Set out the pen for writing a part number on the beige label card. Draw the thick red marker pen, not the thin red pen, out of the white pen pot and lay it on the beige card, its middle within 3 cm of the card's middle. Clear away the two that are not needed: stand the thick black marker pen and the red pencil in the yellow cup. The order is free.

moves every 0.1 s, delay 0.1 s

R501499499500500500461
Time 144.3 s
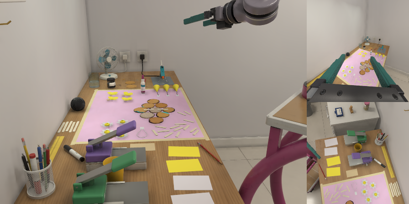C520 R541521499442524578581512557080e631424460

R495504499498500499500
R487510497495499497500
R476520496492498494500
R467528494488496492500
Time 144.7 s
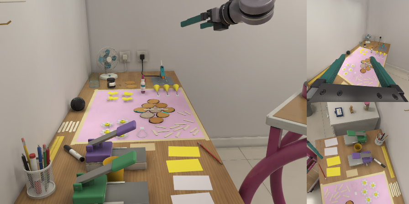C520 R538524498442529576581512557075e629425460

R461534494486496490500
R458536493485496489500
R456537492484495489500
R456537492484494489500
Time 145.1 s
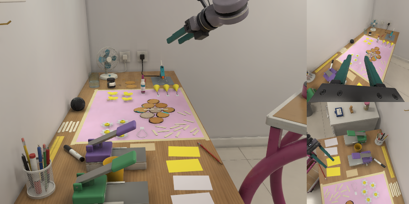C520 R521538496444551565580512559041e617428461

R457537492486494490500
R457537492486493490500
R458537491487492490500
R458536492487492490500
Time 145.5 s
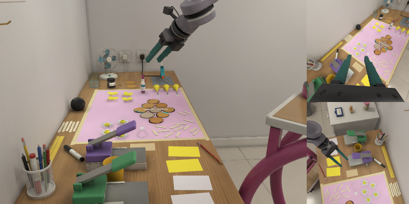C520 R503554493449571548577513563041e601434465

R458537492488492490500
R458537493489492490500
R459536493490491489500
R459537493490491489500
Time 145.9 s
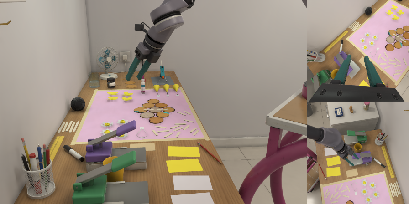C520 R485570490456584531571512569041e585446474

R460537493491492490500
R460537492493492491500
R461537492495492493500
R461538492495493494500
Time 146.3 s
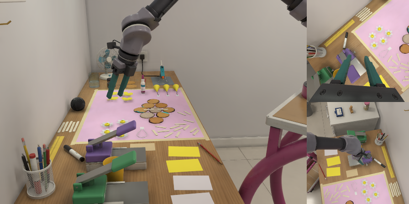C520 R468586487466593516565510575041e568466490

R461539491496493495500
R462538491498494497500
R462539490499494500500
R462539490500494503500
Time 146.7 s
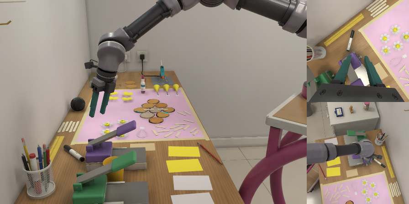C520 R452602484472596509558510581041e555491494

R463539491500495504500
R466535490500495504500
R472529493500496504500
R480520495500497503500
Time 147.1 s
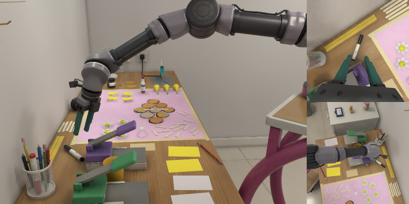C520 R437618481468595506552513585041e547516488

R487510496
R495503498
hold
hold
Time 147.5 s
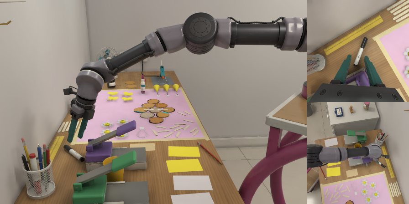C520 R432623480466594505550514586041e545528484

R501498499500500501500
hold
hold
hold
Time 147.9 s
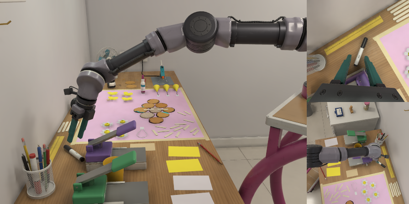C520 R432623480465594505550514586041e545527484

hold
hold
R502497500
hold
R501497500
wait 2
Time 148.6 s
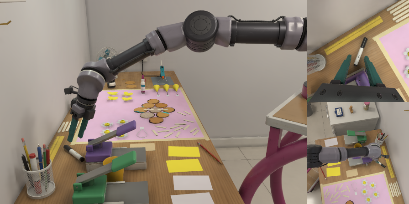C520 R433622480465594505550514586041e545527484

R502508499
R503517498501500500500
R502524498
R500523497
R501522499
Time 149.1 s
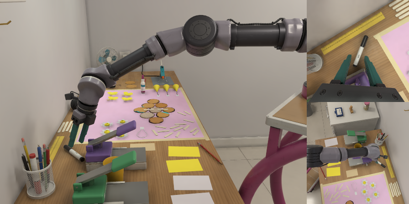C520 R433629479465594506550513586041e544531483

R501517499
R500513500
R501511499
R501507499
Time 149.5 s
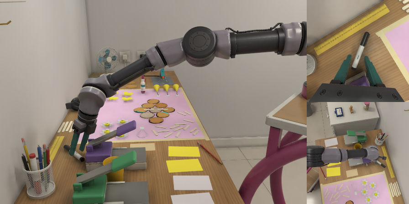C520 R433637479465594506550513586041e544539481

hold
hold
R501498500500500500460
hold
hold
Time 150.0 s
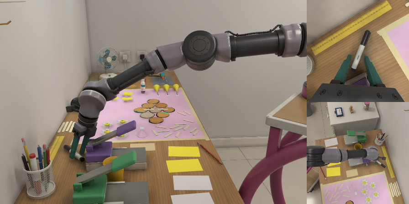C520 R433639479465594506550513586041e544542480

hold
hold
hold
hold
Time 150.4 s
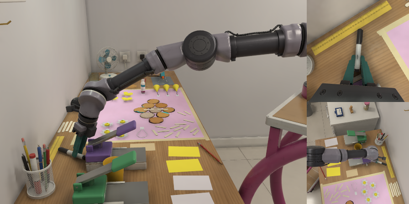C520 R433639479465594506550513586016e544542480

hold
R500489499500501500500
R498479498499503501500
R495470495497507504500
R492469493495511505500
R490467490493514507500
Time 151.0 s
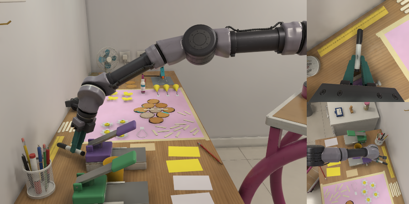C520 R432633478464593506554516583016e544535481

R489467488491516507500
R493468487490516507500
R496471485490515507500e503470504
R500473485490515508500e504466505
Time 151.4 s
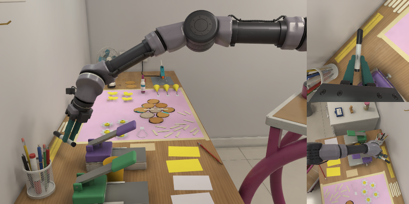C520 R427620473456590504568530567016e544524481

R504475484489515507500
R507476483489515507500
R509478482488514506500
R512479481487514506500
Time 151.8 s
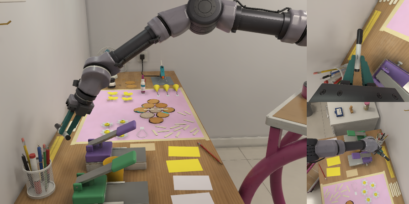C520 R428610467447585501576547546016e546510481

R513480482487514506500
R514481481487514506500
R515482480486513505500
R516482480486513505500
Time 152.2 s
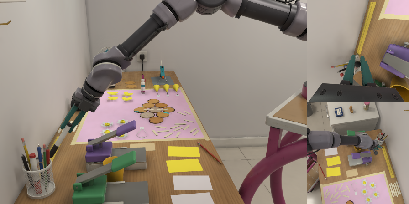C520 R433602459440580497578560520016e549496476

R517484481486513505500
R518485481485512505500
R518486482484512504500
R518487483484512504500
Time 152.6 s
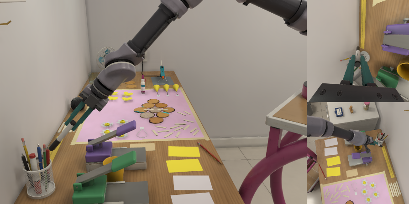C520 R439596451433574492574567493016e554484462

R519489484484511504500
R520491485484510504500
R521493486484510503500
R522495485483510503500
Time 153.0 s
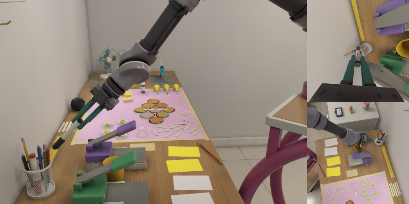C520 R447592445427567487567566466016e558477453

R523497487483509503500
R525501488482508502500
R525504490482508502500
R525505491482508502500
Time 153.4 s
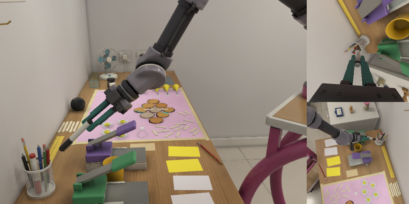C520 R456591439423561481559557442016e561473453

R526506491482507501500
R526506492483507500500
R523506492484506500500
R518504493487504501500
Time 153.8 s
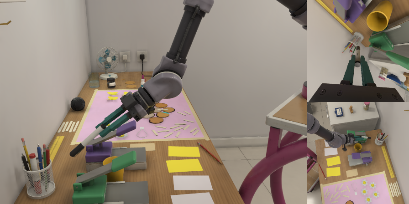C520 R466594436420554476550540424016e560473459

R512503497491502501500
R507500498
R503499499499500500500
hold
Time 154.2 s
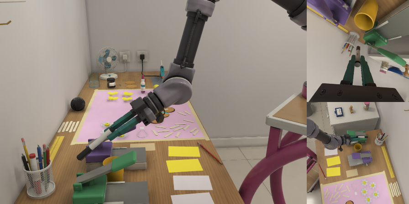C520 R471596434418550472547530417016e559474464

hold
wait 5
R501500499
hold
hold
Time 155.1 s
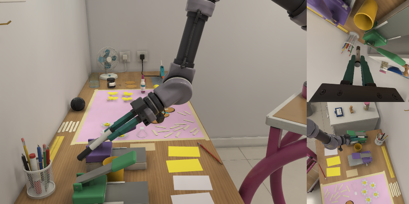C520 R471596433418550472547530417016e559474464

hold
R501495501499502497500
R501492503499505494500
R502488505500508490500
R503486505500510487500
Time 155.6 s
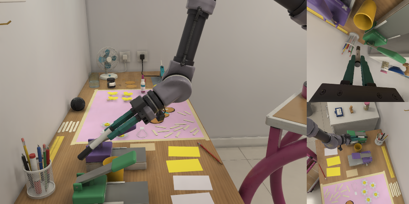C520 R471595434419553474545527415016e560472463

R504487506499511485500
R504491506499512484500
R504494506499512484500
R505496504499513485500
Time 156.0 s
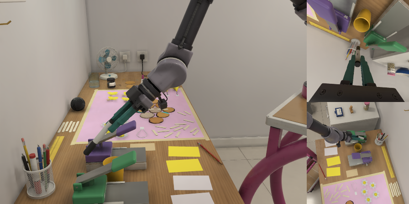C520 R473591437429568485536518409016e566464458

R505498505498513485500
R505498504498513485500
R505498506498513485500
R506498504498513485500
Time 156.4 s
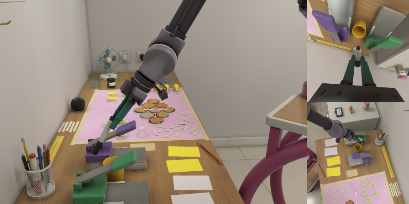C520 R474590439443582495522509403016e570461449

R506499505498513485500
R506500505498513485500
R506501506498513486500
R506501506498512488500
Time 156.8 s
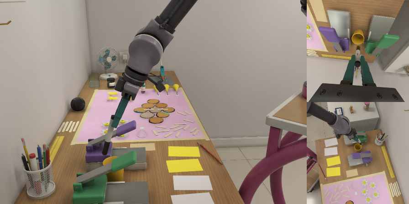C520 R476590441461592501505503400016e570463441

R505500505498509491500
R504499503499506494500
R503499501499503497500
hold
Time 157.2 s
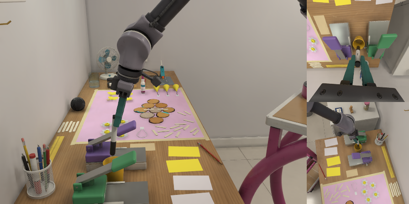C520 R478591443475597502491500400016e568466439

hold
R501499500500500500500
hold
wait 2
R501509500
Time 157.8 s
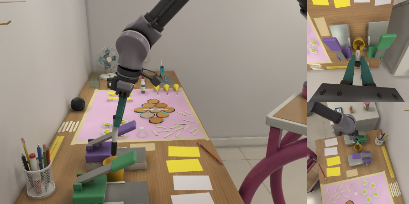C520 R478591443476597502490500400016e568466439

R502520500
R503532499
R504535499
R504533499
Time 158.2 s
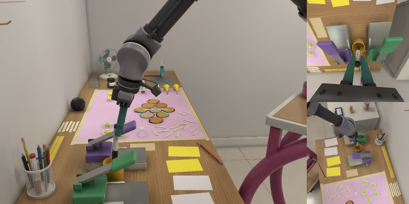C520 R479603443476597502490500400016e564473439

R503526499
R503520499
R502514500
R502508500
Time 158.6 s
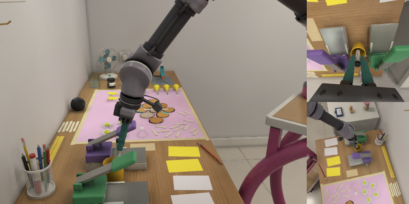C520 R480612442476597502490500400016e560478439

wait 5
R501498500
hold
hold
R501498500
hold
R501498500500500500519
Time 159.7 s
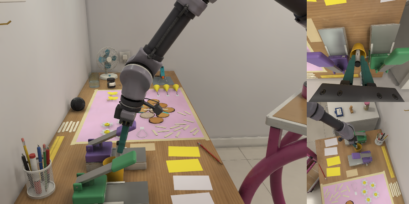C520 R480613442476597502490500400016e560478439

hold
hold
hold
hold
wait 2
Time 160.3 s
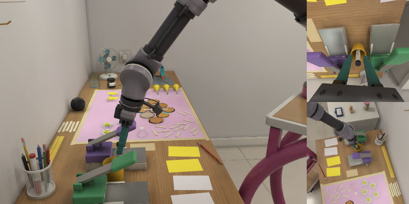C520 R480613442476597502490500400035e560478439

hold
hold
hold
hold
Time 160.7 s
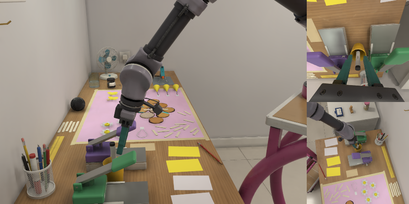C520 R480613442476597502490500400035e560478439

hold
hold
hold
hold
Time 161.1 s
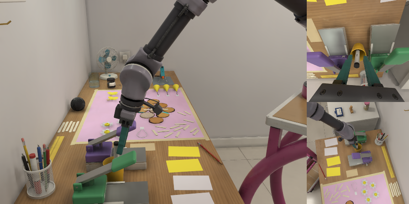C520 R480613442476597502490500400035e560478439

hold
hold
hold
hold
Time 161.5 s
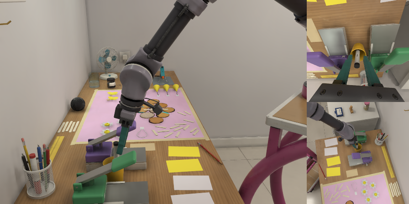C520 R480613442476597502490500400035e560478439

hold
hold
hold
hold
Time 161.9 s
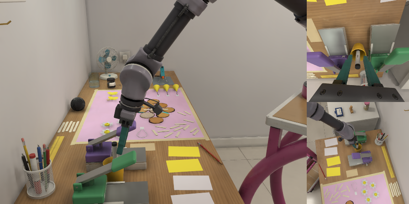C520 R480613442476597502490500400035e560478439

hold
hold
hold
hold
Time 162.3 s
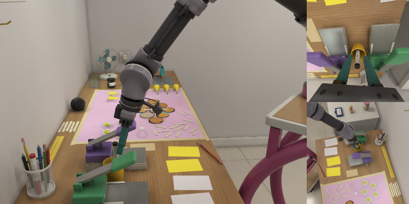C520 R480613442476597502490500400035e560478439

hold
hold
hold
R502489500
R504477500500500500497
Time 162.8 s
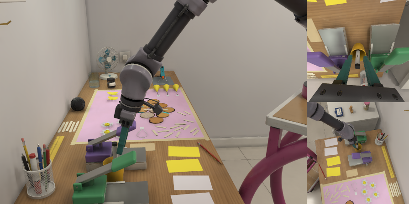C520 R480613442476597502490500400035e560478439

R506466500500501500500
R510463502501503501500
R520468506501509502500
R530478511501515503500
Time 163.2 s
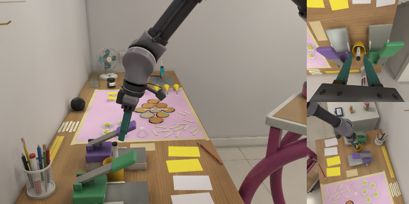C520 R483599443475597503487500401032e566470438

R537490515502518504500
R541500517502519505500
R545508519503519504500
R546513521503519504500
